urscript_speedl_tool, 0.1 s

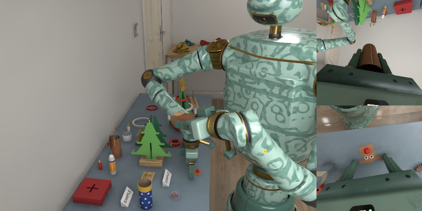R 109 722 963, 0 100 0, -6 0 -100, 76. L 65 365 712, -54 30 79, -82 0 -57, 45. Base. Camera 1484, -2 40 92, 100 4 0

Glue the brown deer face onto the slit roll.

speedl(in_tool([-0.001, 0.001, -0.010, 0.04, 0.03, -0.01]), a=5) # right
rq_move(88) # right
speedl(in_tool([0.000, 0.000, 0.000, 0.00, 0.00, 0.00]), a=5) # left
rq_move(157) # left
set_base([0.000, 0.000, 0.00])
